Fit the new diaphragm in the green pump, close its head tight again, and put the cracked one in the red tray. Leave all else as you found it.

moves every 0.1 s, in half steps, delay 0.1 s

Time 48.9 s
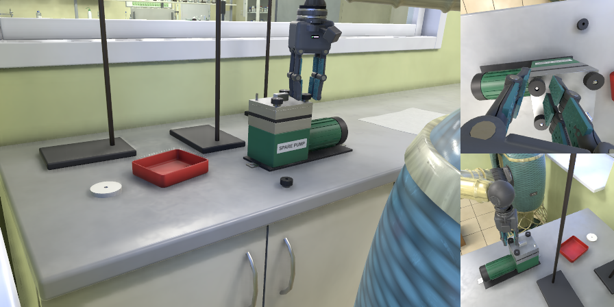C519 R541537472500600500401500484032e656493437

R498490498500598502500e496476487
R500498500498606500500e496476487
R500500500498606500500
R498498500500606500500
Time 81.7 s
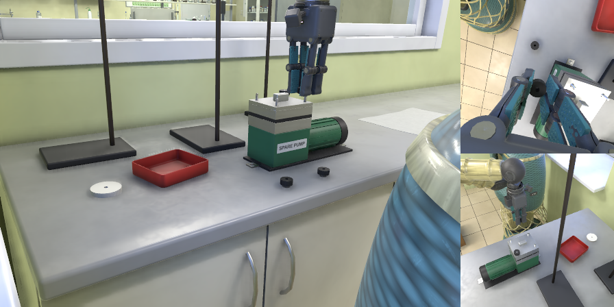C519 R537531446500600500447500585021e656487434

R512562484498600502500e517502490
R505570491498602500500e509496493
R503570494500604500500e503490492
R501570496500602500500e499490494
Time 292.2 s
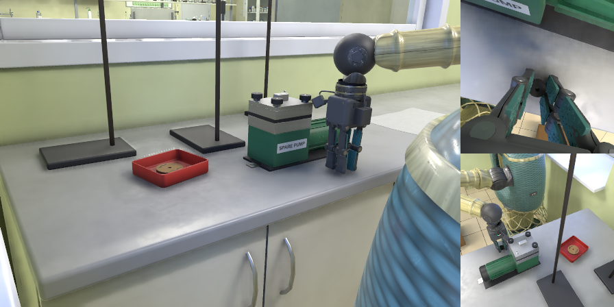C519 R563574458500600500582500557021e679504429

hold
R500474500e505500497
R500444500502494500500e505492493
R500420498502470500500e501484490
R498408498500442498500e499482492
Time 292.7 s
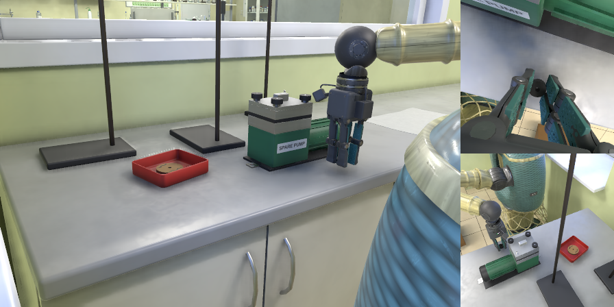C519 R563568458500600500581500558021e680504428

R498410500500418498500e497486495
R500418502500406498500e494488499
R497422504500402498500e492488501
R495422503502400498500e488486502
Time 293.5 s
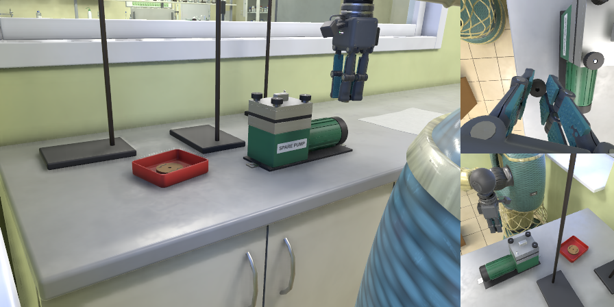C519 R561533460500600500465500594021e675497428

R445488549502402500500e443486531
R442498553502400500500e441490532
R442500553502400500500e439496534
R443500551502404500500e439500532
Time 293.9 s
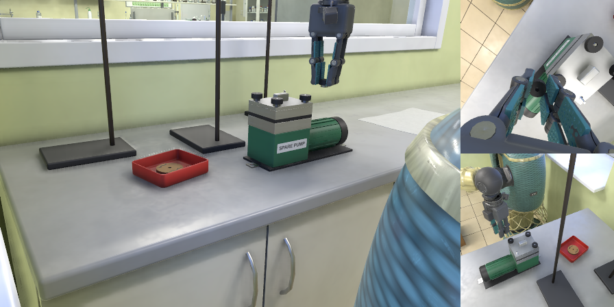C519 R550528470500600499410500544021e663493434

R443502551502404500500e439502532
R447504547502404500500e444504529
R452506544504402501500e448508527
R461512535504416501500e460512523
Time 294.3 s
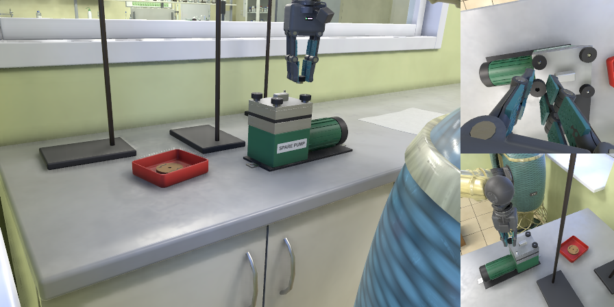C519 R537528481500600499404500474021e650493441

R475522523502442500500e477514517
R488522511502468500500e491512509
R498512502500486500500
hold
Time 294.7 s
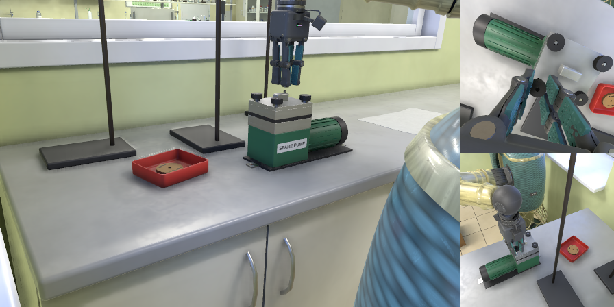C519 R532532486500600500426500433021e644496445

R498498498
hold
hold
R500506500
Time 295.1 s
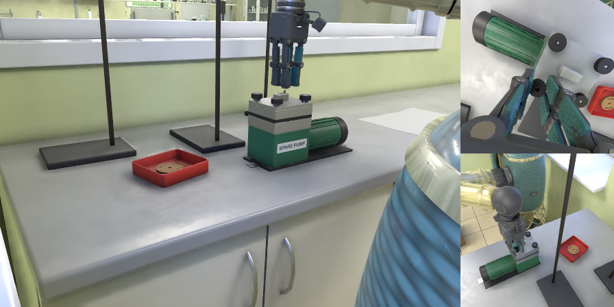C519 R531533486500600500427500432021e643496445

R498514502
R498520502
R500522500500508500500
R500518498500544500500
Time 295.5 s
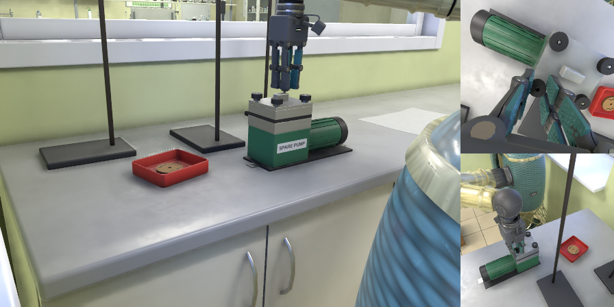C519 R531535486500600500427500432021e643497445

R500506498500582500500e503488494
R500502498500600500500
R500502498500604502500
R500502498500602502500e502482488
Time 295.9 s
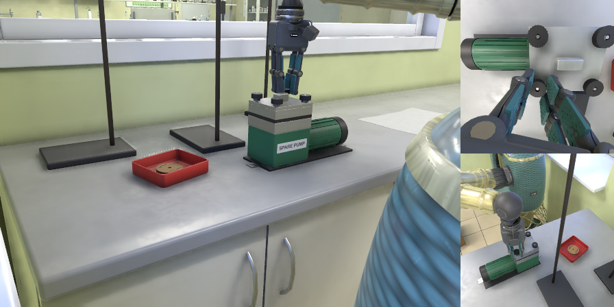C519 R531537486500600500403500477021e644495444

R500502498500602502500
R498502498500604502500e497480490
R498502498500606502500
R498502500500604502500
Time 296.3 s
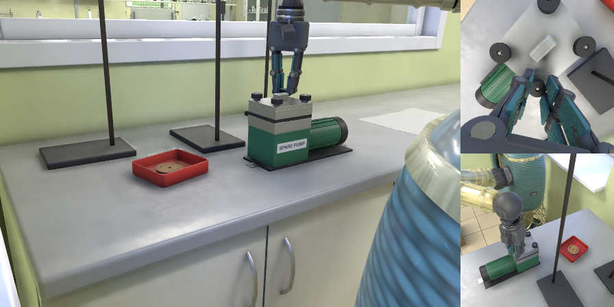C519 R531537486500600500414500551021e644490441

R498502500500604502500e496476485
R498502500500608502500
R498502500498608502500e492472485
R498502500500608500500
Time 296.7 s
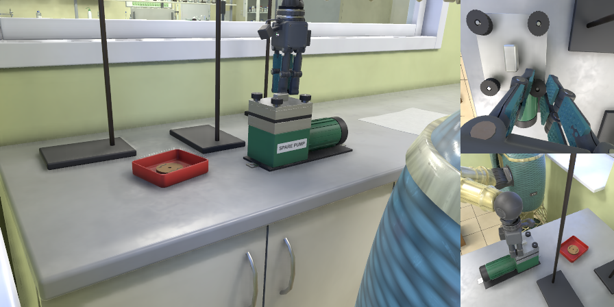C519 R532537486500600500477500597021e642484438

R496502499500610500500e488468482
R496502499500608502500
R498502500500608502500
R498502500498608502500e483462475
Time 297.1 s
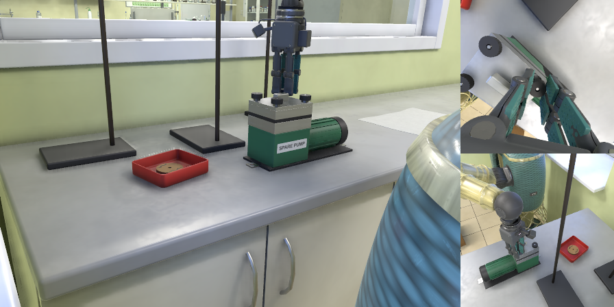C519 R532537486500600500555500584021e640476433

R496504499498608502500
R496504501498610502500e479462475
R498504500500612502500
R498504500500614502500e474456468
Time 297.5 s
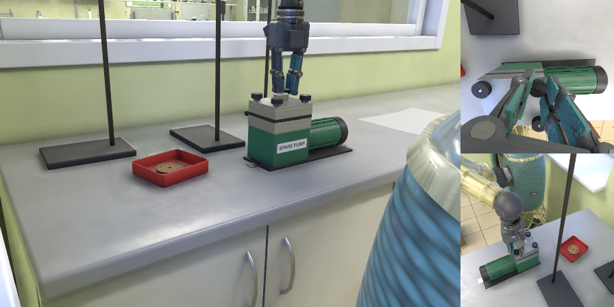C519 R531537486500600500598500517021e636467427

R498504500500614500500
R498504500500616500500e463454461
R498504500500618500500
R498504500498618500500e450452455
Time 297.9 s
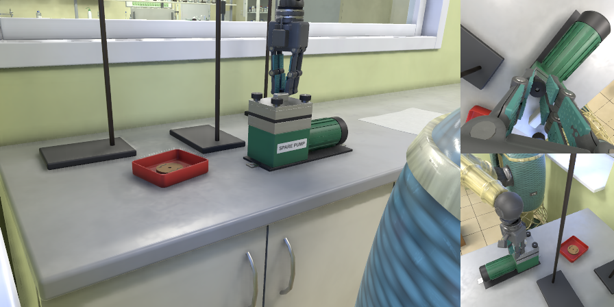C519 R531537486500600500577500437021e629457419

R498504500500616500500
R498504500500580500500e462468468
hold
R500504500500506500500
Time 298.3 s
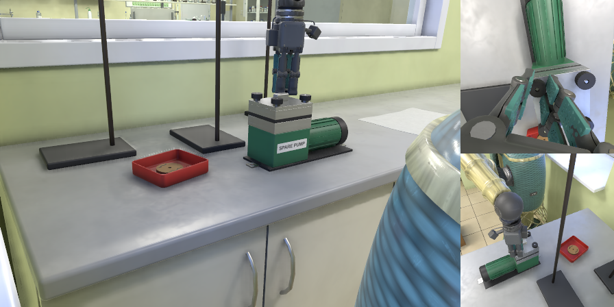C519 R531537486500600500511500401021e619448410

hold
R498504500500500500511
hold
R498500498500498500500
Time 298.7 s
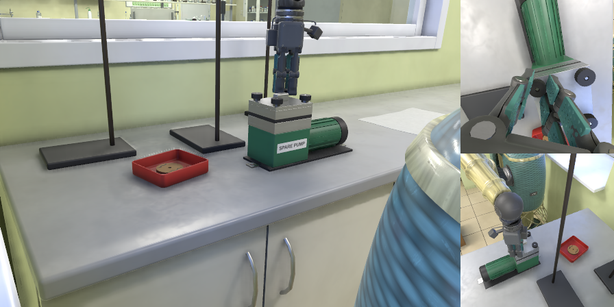C519 R531537486500600500507500400026e619448410

hold
R500496498500496500500
R500488500500474500500
R500474500500444500500
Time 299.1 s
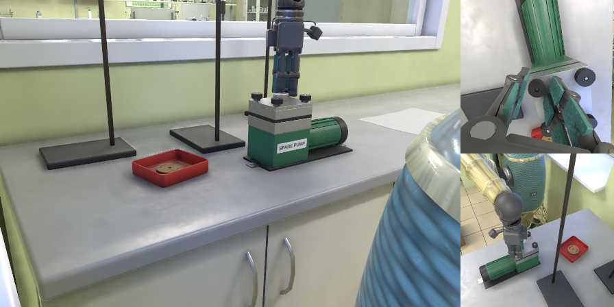C519 R531537486500600500509500400032e619448410

R500476500500416500500e542532532
R500488500500396500500e548546545
R500502502500386500500e546552547
R498502500500384498500e540552544
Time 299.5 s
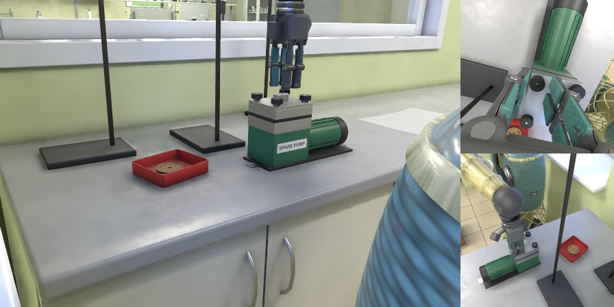C519 R531533486500600500562500422032e627454416

R498498498502384498500
R498498498500388500500e531548537
R500500498500390500500
R500502500500390500500e524546534
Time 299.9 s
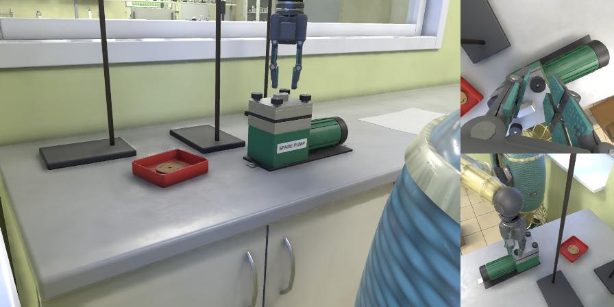C519 R531533486500600500600500496032e635465425

R498500498500390500500
R498500500500390498500e516542528
R500498500502390498500
R500500500500392500500e515538526
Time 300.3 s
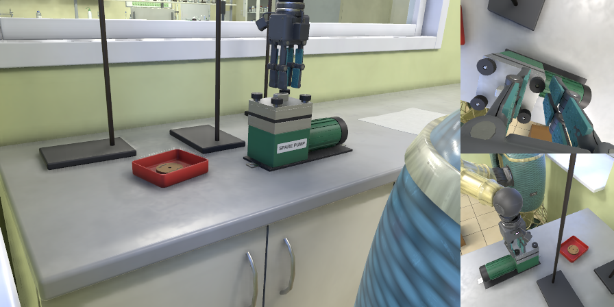C519 R531533486500600500570500571032e639474432

R500498498500394500500
R500500498500394498500e509534521
R498500498500396498500
R498500500500396500500e506532517
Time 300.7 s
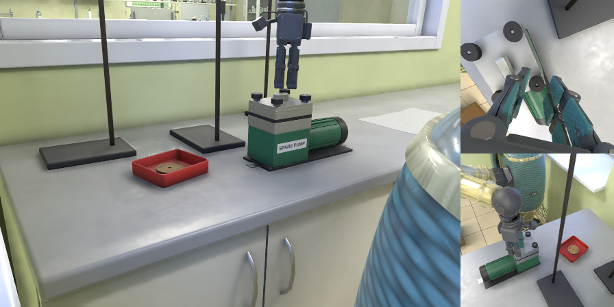C519 R531533486500600500497500600032e642481436

R500500500500394500500
R500500500502394500500e506530517
R498498498502394500500
R500500498500396498500e504526515
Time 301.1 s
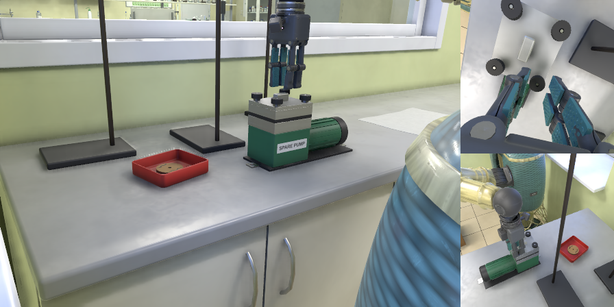C519 R531533486500600500427500568032e643488440

R500500498500396498500
R498508500500402500500e502528514
R500522498500414500500e504530515
R500526498500438500468e505524511
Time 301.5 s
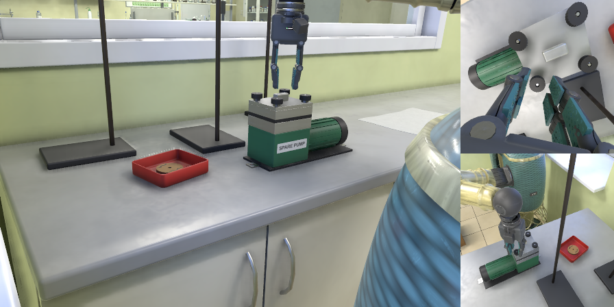C519 R531534486500600500400500498032e643493443

R500512500502472500500e503510505
hold
hold
R500500500500524500500
